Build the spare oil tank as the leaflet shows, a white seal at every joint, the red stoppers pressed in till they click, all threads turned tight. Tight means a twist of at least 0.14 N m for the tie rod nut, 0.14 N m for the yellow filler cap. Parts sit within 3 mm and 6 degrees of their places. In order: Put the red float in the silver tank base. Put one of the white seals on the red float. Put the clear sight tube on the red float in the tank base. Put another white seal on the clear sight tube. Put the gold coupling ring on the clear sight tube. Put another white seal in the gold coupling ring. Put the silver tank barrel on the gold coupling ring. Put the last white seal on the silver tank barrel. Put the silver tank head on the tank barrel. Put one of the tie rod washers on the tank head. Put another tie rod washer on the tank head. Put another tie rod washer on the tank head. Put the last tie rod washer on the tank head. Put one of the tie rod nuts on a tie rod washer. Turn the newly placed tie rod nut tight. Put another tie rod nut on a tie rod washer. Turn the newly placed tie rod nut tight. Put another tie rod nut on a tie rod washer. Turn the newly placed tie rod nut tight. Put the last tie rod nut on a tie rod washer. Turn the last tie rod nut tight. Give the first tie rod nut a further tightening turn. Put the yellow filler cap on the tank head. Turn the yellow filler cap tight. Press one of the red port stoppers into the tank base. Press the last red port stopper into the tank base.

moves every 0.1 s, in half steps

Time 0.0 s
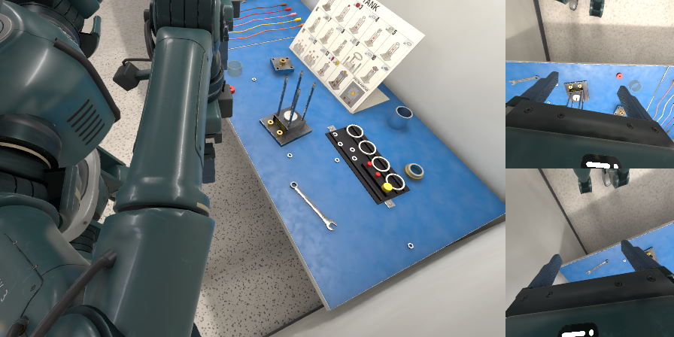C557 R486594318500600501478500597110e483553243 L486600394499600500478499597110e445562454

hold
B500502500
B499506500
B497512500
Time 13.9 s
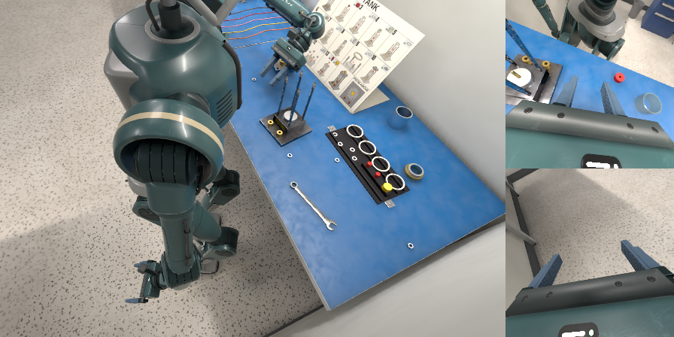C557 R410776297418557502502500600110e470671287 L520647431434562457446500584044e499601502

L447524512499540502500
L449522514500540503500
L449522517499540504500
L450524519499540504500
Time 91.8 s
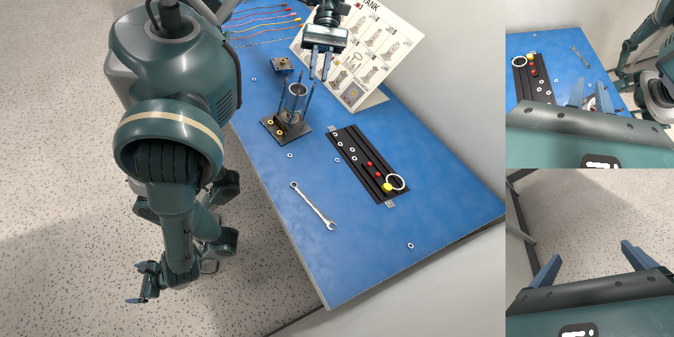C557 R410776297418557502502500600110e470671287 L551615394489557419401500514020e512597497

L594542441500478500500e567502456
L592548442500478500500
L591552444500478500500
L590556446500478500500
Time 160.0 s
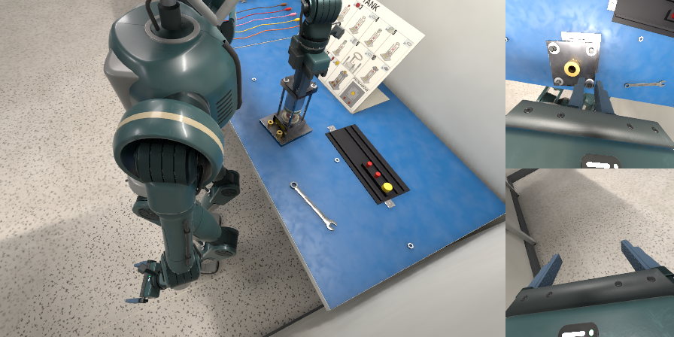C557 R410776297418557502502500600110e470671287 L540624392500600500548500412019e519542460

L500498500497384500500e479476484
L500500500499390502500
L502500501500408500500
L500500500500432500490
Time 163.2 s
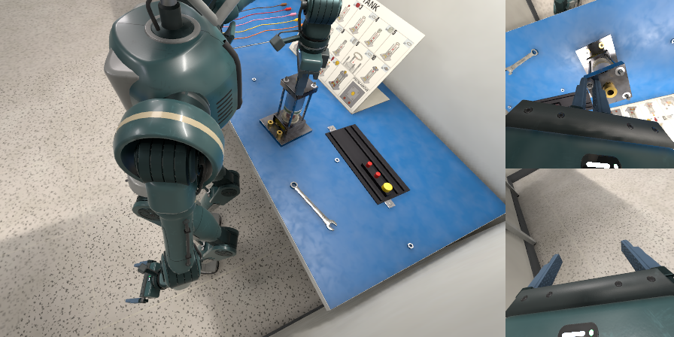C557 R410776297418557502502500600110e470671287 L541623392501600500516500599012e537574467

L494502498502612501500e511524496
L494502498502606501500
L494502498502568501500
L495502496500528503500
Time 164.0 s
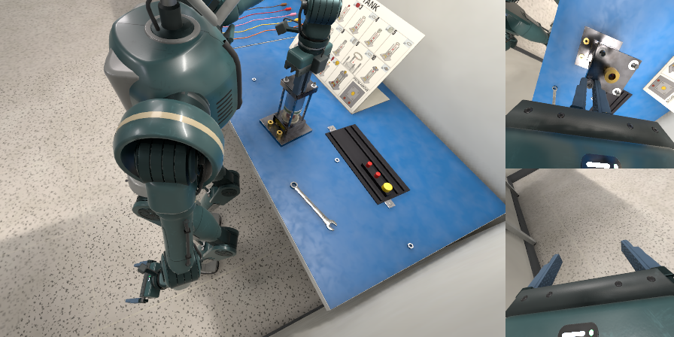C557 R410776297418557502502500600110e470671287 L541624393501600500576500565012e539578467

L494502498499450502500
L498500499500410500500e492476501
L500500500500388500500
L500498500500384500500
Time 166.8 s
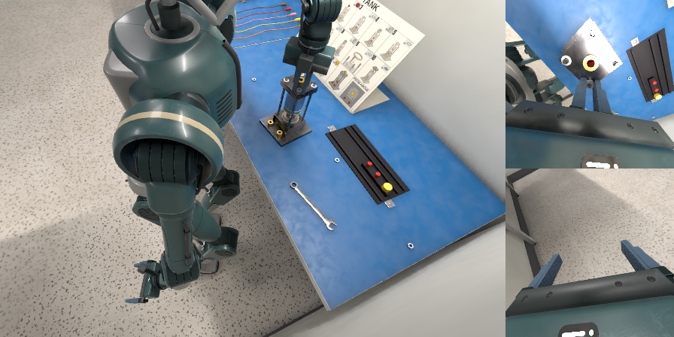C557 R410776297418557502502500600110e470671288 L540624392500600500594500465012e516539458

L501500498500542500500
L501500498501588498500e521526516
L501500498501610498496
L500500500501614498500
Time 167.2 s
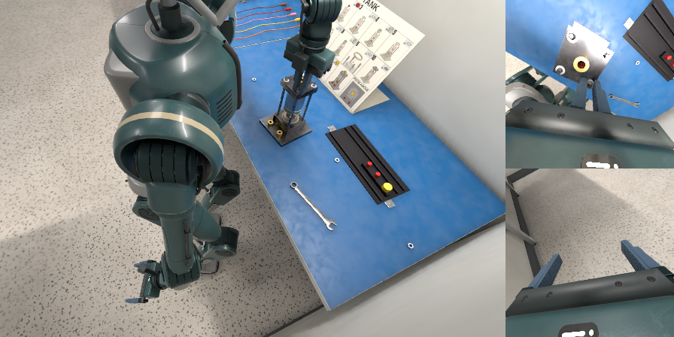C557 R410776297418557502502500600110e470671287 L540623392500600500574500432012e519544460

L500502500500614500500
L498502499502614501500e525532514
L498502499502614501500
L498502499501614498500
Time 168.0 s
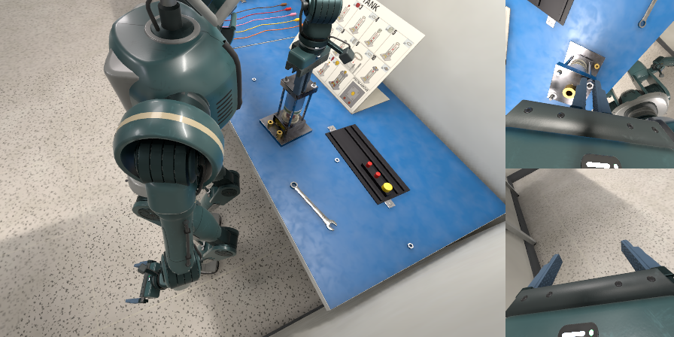C557 R410776297418557502502500600110e470671287 L540623392500600500428500430012e529558466

L497502500501614498500e516528505
L497502500500614500500
L499502502502614501500
L499502502502612501500e513526503
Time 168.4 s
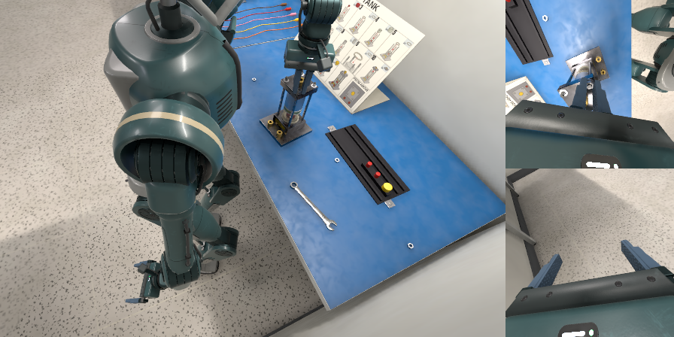C557 R410776297418557502502500600110e470671287 L540623392500600500401500515012e533564467

L499502502500612500500
L500502500501612498500
L500502500501614498500e513524500
L500502500501614498500
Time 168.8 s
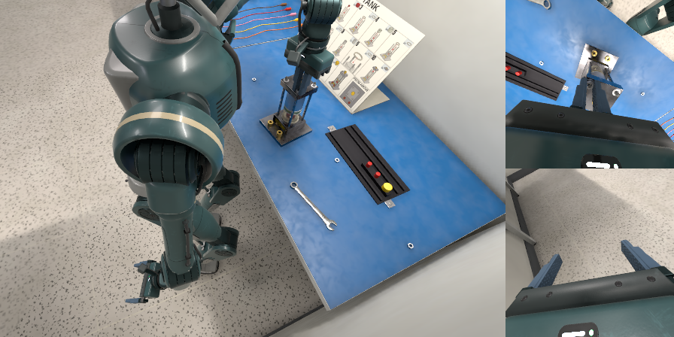C557 R410776297418557502502500600110e470671287 L540623392500600500442500582012e535569467

L500502500500614500500
L498502499500614500500e511526499
L498502499500614500500
L498502499501614498500
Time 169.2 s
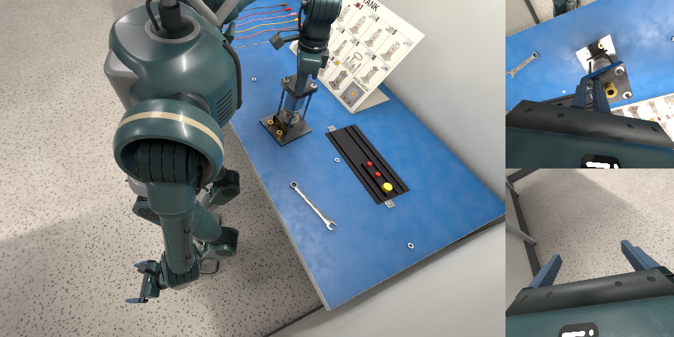C557 R410776297418557502502500600110e470671287 L540624393500600500510500600012e537575467

L500502497501614498500e509518495
L500502497500606500500
L500502497500568500500
hold
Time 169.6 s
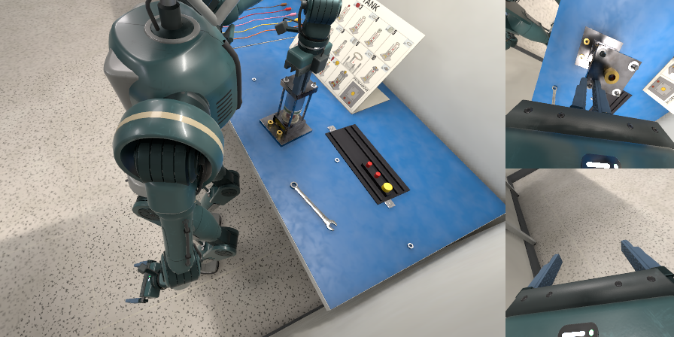C557 R410776297418557502502500600110e470671287 L540624393500600500578500563012e539578467

hold
hold
L498502496500498500510
L498502496500488500507
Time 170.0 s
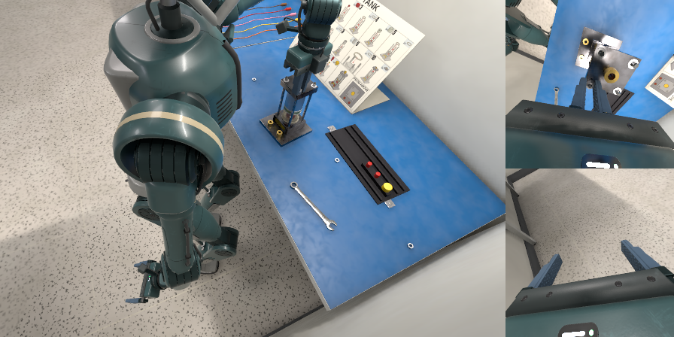C557 R410776297418557502502500600110e470671287 L540624393500600500579500562013e539579467

L500502497500450500500
L500500500500410500500
L502498501499388502500e489474504
L502498501499384502500
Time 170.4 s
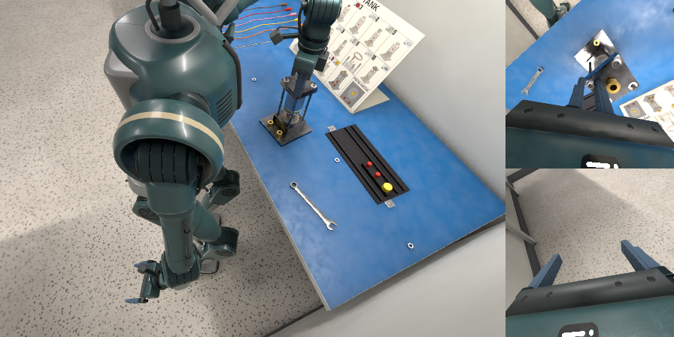C557 R410776297418557502502500600110e470671287 L540624392500600500526500597019e538576467

L500500500500384500500
L500500500500384500500e489474501
L500500500500384500500
L500500500498384499500
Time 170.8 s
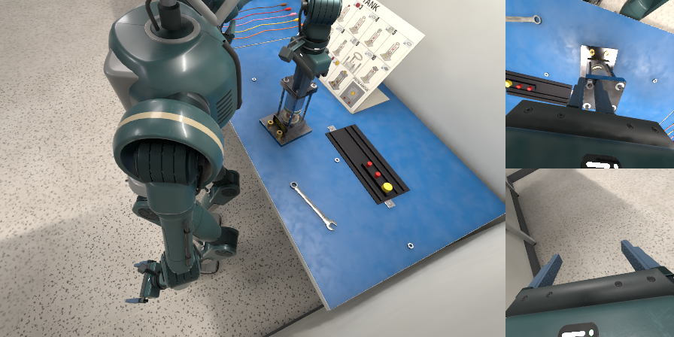C557 R410776297418557502502500600110e470671287 L540624392500600500456500590019e536570467

L500500500500384500500e486472502
L500498500499384502500
L500498500499384502500
L502500501498384499500e486472499
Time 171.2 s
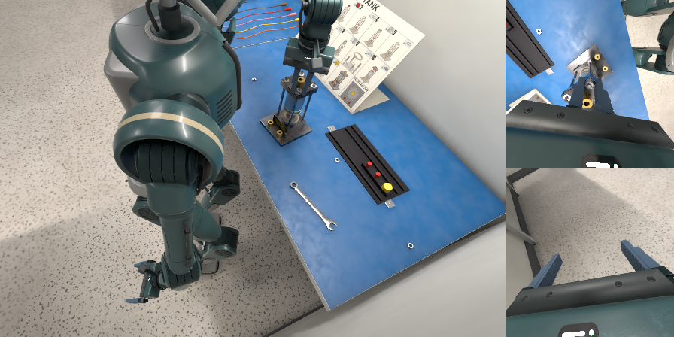C557 R410776297418557502502500600110e470671287 L540624392500600500404500528019e533565467

L502500501498384499500
L500500500500384500500e482466497
L500500500499384502500
L500498500499384502500
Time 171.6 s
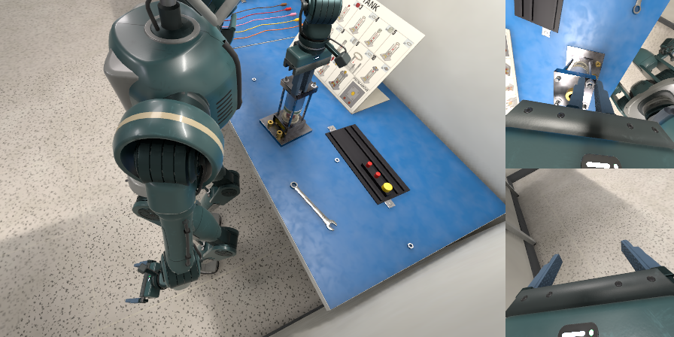C557 R410776297418557502502500600110e470671287 L540624392500600500421500439019e530559466

L500500500500384500500e481468493
L502500501500384500500
L500500500500384500500
L500498500497384500500e476464489
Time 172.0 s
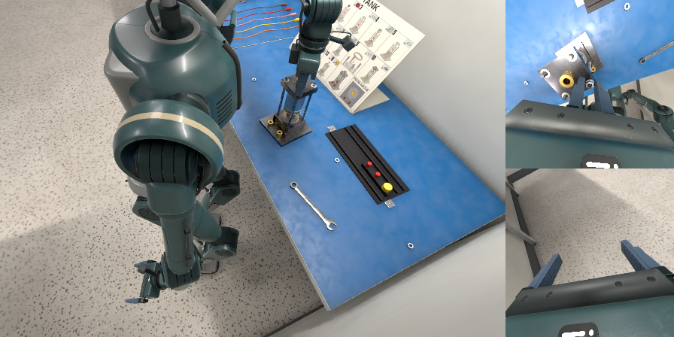C557 R410776297418557502502500600110e470671287 L540624392500600500492500400019e526552464

L502500501498384499500
L502498501500384500500
L500500500499384502500
L500498500497386500500
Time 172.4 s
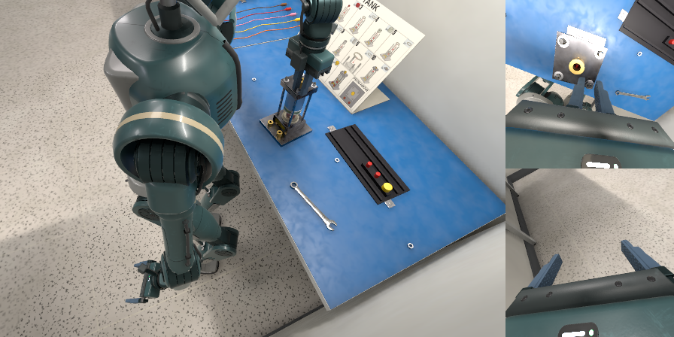C557 R410776297418557502502500600110e470671287 L540624392500600500560500420019e521545461

L500500500499406502500e475468480
L500500500500432500490
L502500501500462500500
L500500500500488500500
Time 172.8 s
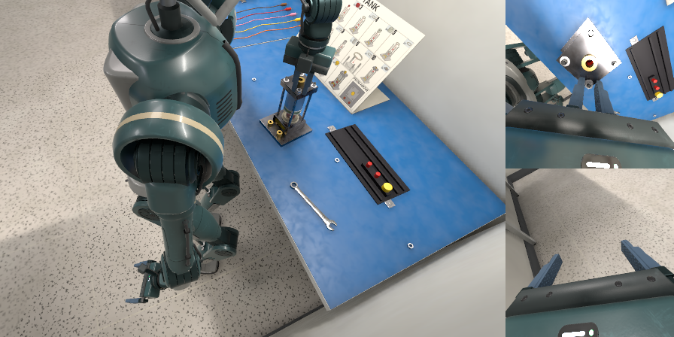C557 R410776297418557502502500600110e470671287 L540624392500600500592500461019e516540458

L500500500500522500500
L500500500500554500500
L501500498500584500500
L500500500501604498500
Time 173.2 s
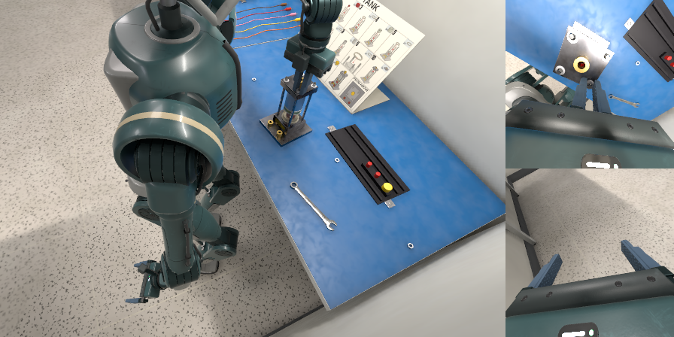C557 R410776297418557502502500600110e470671287 L540624392500600500567500426012e519543460

L500500500501614498496
L500500500501618498500e523534516
L497500500502616501500
L497500500503616500500
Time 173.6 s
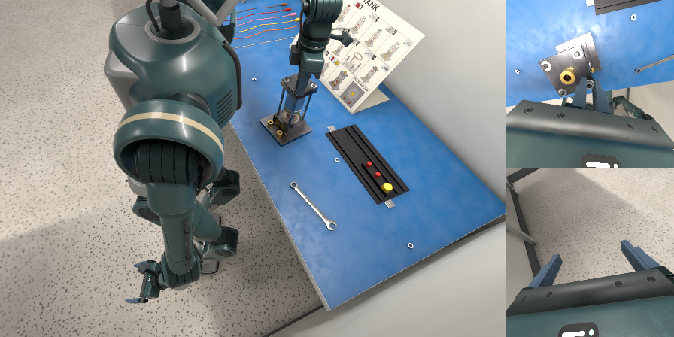C557 R410776297418557502502500600110e470671287 L541624392500600500490500400012e525551464

L497502500503616500500e521532511
L497502500502616501500
L498502503502616501500e518530509
L498502503502616501500
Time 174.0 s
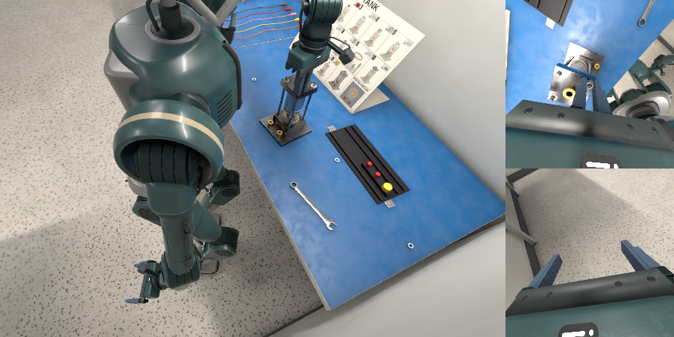C557 R410776297418557502502500600110e470671287 L540623392500600500420500440012e529558466

L498502503501616498500
L498502503501616498500e515528504
L498502503503616500500
L499502504503616500500
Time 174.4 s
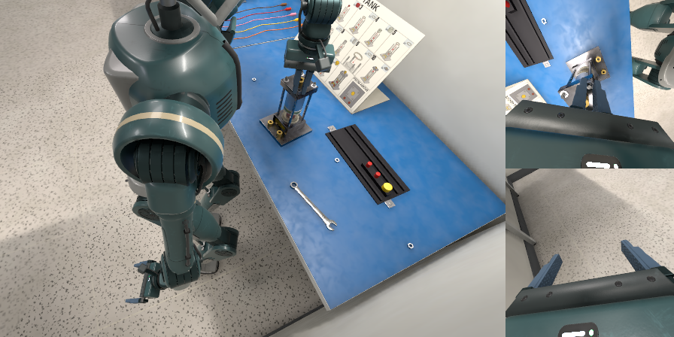C557 R410776297418557502502500600110e470671287 L540624392500600500402501519012e532564467

L499502504503616500500e513526503
L500502503503616500500
L500502503503616500500e512522501
L500502503501616498500
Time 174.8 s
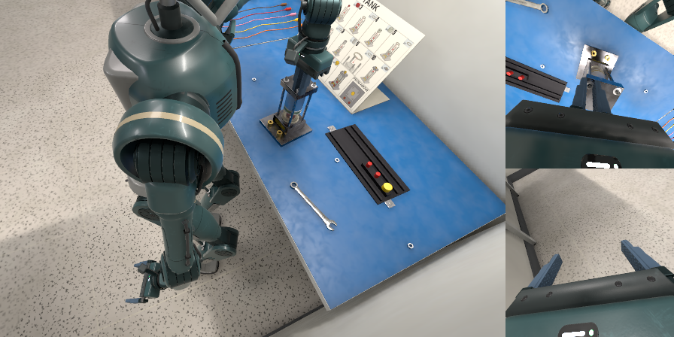C557 R410776297418557502502500600110e470671288 L540624392500600500448500585012e535569467

L500502503501616498500
L502502501501616498500e510522497
L502502501503616500500
L502502501501616498500
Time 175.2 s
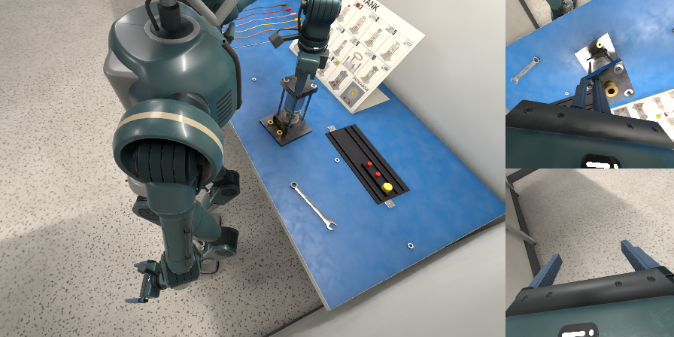C557 R410776297418557502502500600110e470671287 L540624393500600500528500596012e537575467

L501502498501616498500e510522497
L501502498500610500500
L501502498500570500500
L500502497500528500500
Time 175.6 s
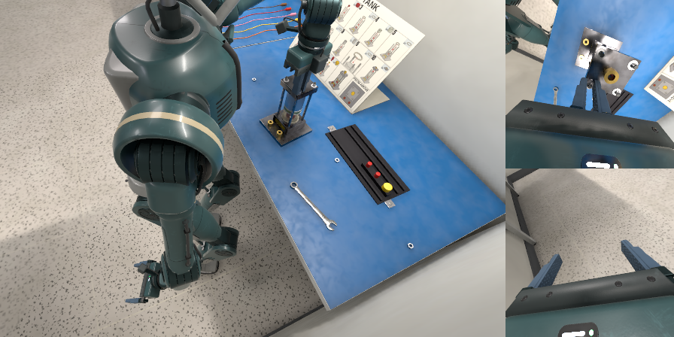C557 R410776297418557502502500600110e470671287 L540624393500600500579500562012e539579467

hold
hold
L500502497500498500510
L500502497500488500507
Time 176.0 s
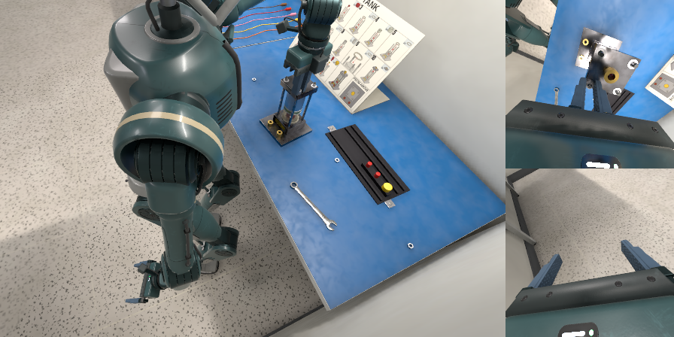C557 R410776297418557502502500600110e470671287 L540624393500600500579500562019e539579467

L500502497500450500500
L500500500500410500500e492478504
L500498500500388500500
L500498500500384500500
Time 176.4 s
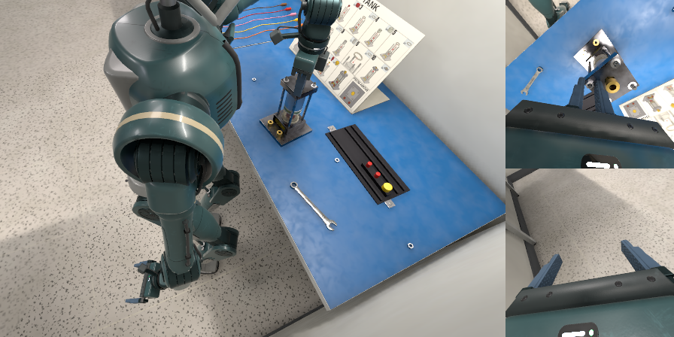C557 R410776297418557502502500600110e470671287 L540624392500600501527499596019e538576467

L500500500497384500500e488474503
L500500500497384500500
L500500500500384500500
L500500500500384500500e488474499
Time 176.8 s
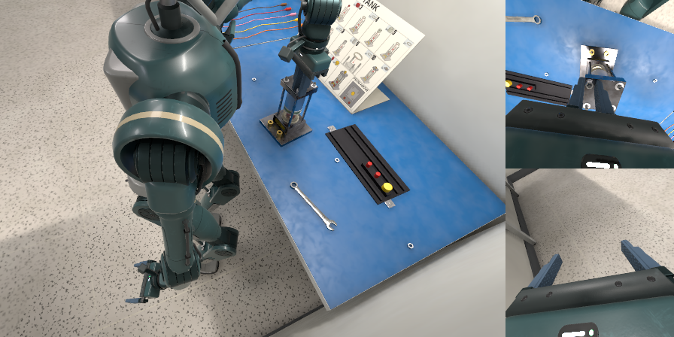C557 R410776297418557502502500600110e470671288 L540624392500600500447500584019e536571467

L500500500499386502500
L500498500497386500500
L502498501500384500500e486470499
L500500500500384500500
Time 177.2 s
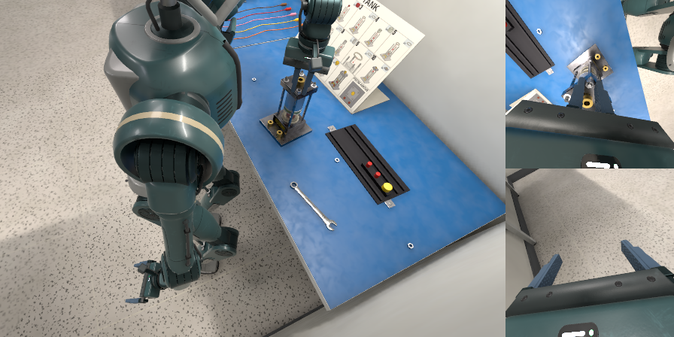C557 R410776297418557502502500600110e470671287 L540624393500600500402500518019e533565467

L500500500500384500500
L500500500499388502500e484472498
L502500501499408502500
L500500500500432500490
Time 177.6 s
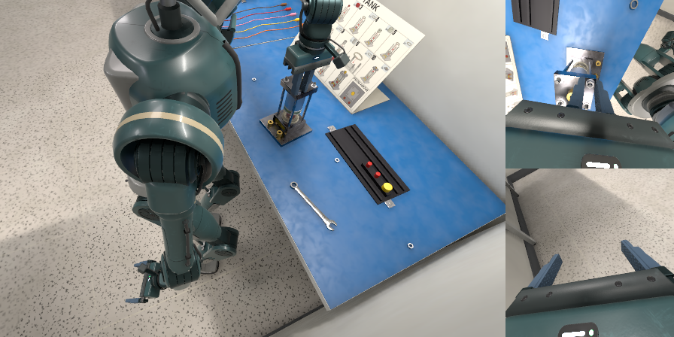C557 R410776297418557502502500600110e470671287 L540624393500600500411500454019e530560466

L500500500500462500500
L500500500500490500500
L500500500500540500500
L500500500501586498500e512520504
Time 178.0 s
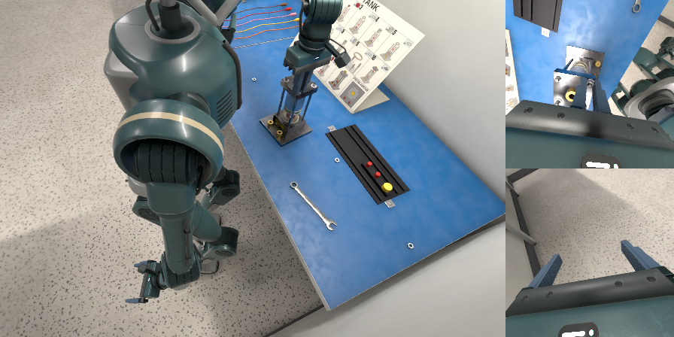C557 R410776297418557502502500600110e470671287 L540624392500600500415500448012e530560466

L500500500501610498496
L500500500500614500500e514526505
L500500500500614500500
L500500500500612500500
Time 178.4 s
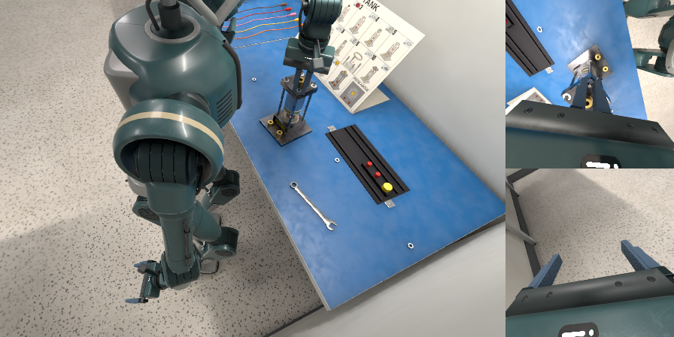C557 R410776297418557502502500600110e470671287 L540624393500600500406500535012e533565467

L498500499500614500500e512524501
L498500499500614500500
L498500499501614498500
L498500499501614498500e511524499
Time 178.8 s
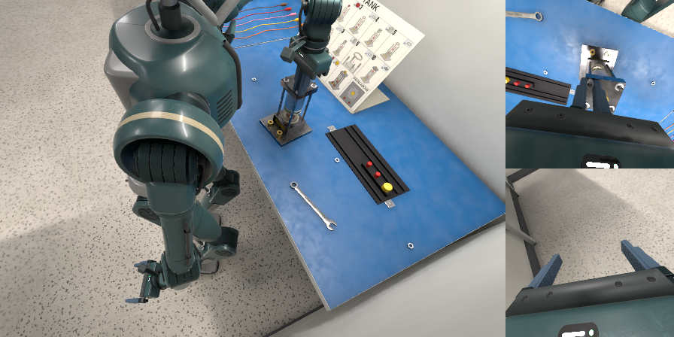C557 R410776297418557502502500600110e470671287 L541624393500600500461500592012e536571467

L497500500500614500500
L497500500500606500500
L497500500500568500500
L497500500502528501500
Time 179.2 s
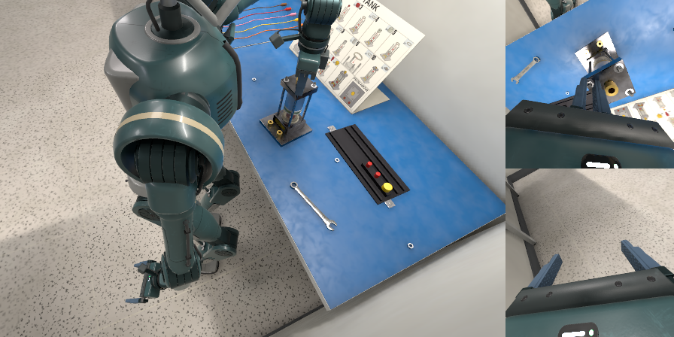C557 R410776297418557502502500600110e470671287 L541624393500600499519500598012e538576467

hold
hold
L497500500500498500510
L497500500500498500507
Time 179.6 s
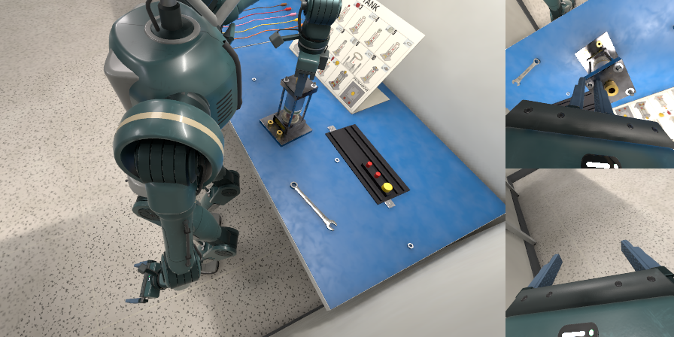C557 R410776297418557502502500600110e470671287 L540624393500600500521500598021e538576467

hold
hold
hold
hold
L500484500e496486499
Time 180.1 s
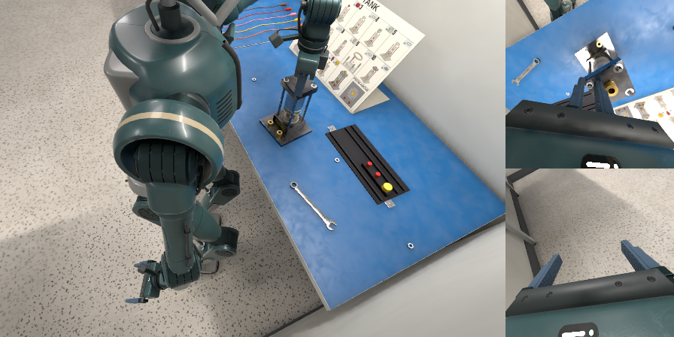C557 R410776297418557502502500600110e470671287 L540624393500600500521500598019e538576467

L500464500e492476497
L500450500
L498446499
L500452500
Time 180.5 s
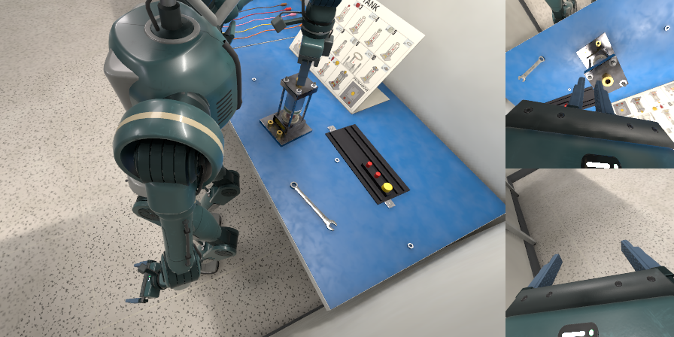C557 R410776297418557502502500600110e470671287 L540613393500600500521500598019e536571466

L501462498
L500478500
hold
hold
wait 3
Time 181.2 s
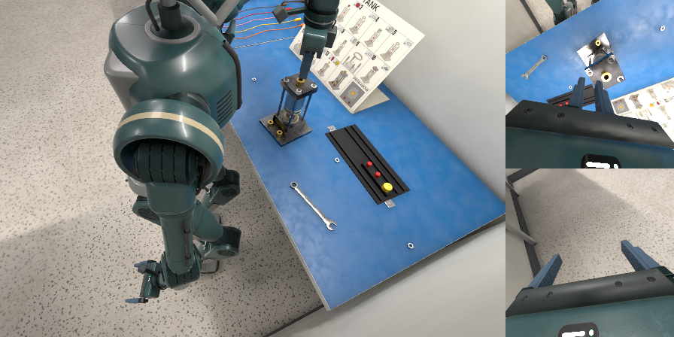C557 R410776297418557502502500600110e470671287 L540609393500600500521500598019e536569466

L500502500
hold
hold
hold
B501498500
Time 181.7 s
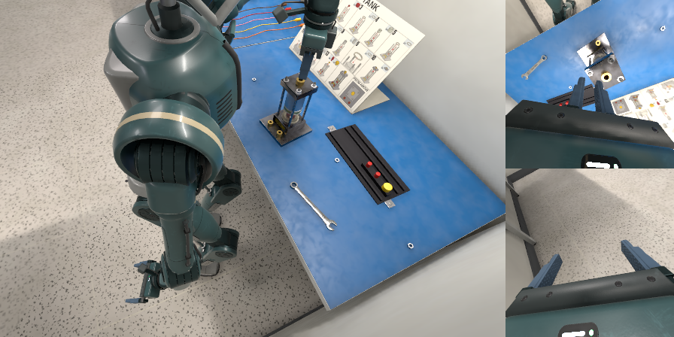C557 R410776297418557502502500600110e470671287 L540610393500600500521500598019e536569466

B504491500
B508482500
L502500497 B512475500
B514472500
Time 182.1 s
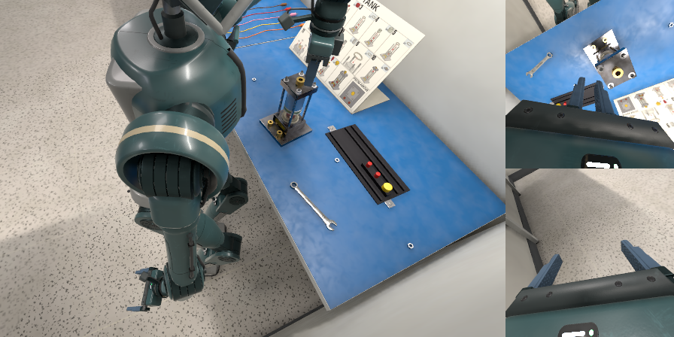C557 R414776289418557502502500600110e473671281 L544610385500600500521500598019e538569460

B513473500
B510477501
B507485501
hold
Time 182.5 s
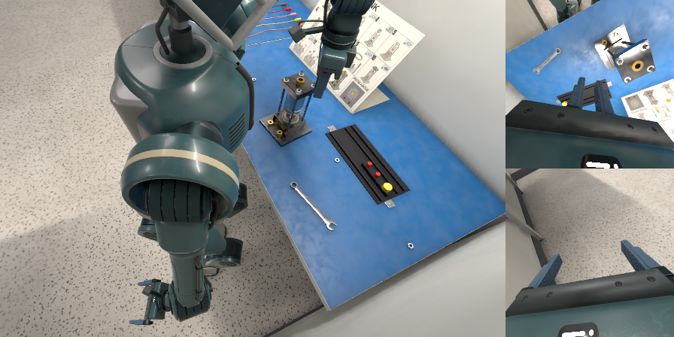C557 R417776280418557502502500600110e477671271 L547610376500600500520500598019e543569450

hold
hold
hold
hold
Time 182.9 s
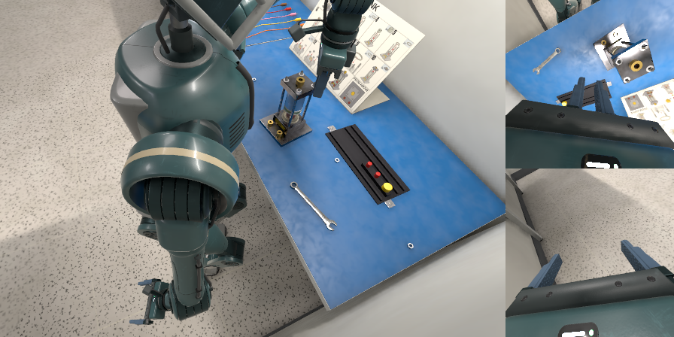C557 R417776281418557502502500600110e477671271 L547610377500600500520500598019e543569450

hold
hold
L505520484500490500503
L513542467500480500500
L525566464500470500500
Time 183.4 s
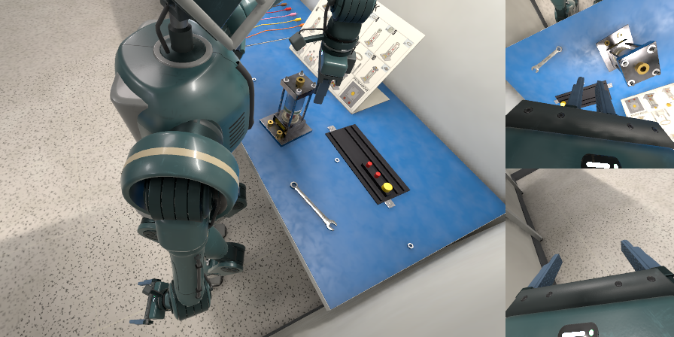C557 R417776281418557502502500600110e477671271 L549614374500600500514500599022e545570447

L536582470500466500500
L543590477500464500500
L545590481500464500500e520534480
L547588486498462499500e517534485
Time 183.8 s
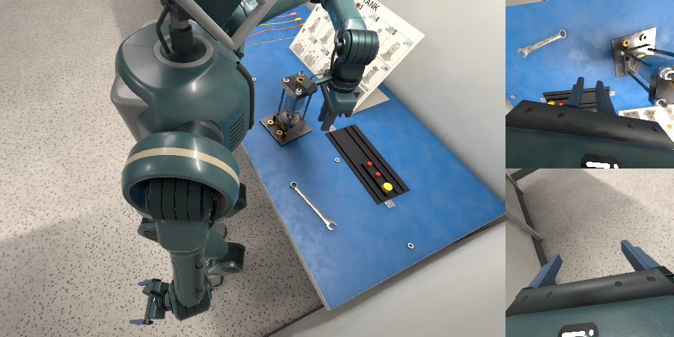C557 R417776281418557502502500600110e478671271 L557632368499600501488499599022e550577442

L549588490498462499500e515538487
L553588493498464499500
L555586497498464499500
L557580501498464499500
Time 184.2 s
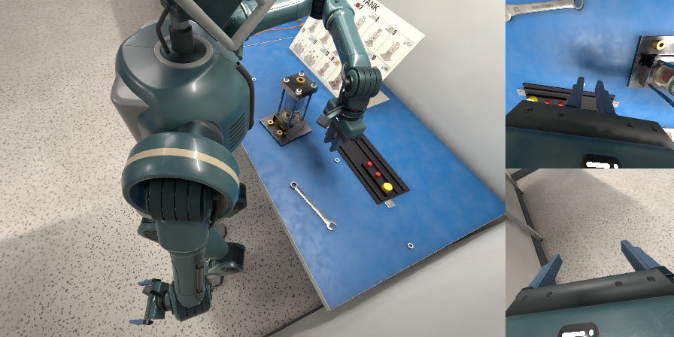C557 R417776281418557502502500600110e478671271 L566648366500600500465500594022e553586439

L558574507500466500500
L551556509501474498500
L537538508500482497500
L519518505498490499500
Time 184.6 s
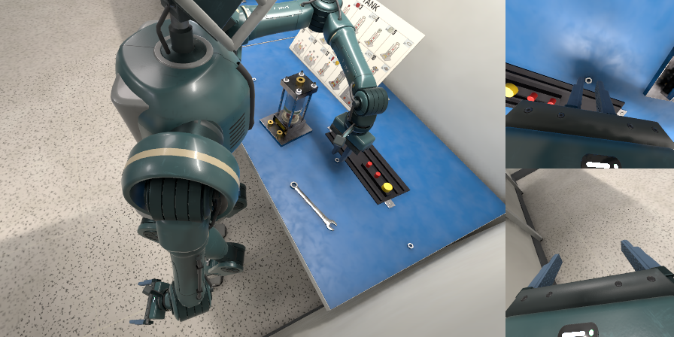C557 R418776281418557502502500600110e478671271 L577663368500600500445500583022e554592437

hold
hold
hold
hold
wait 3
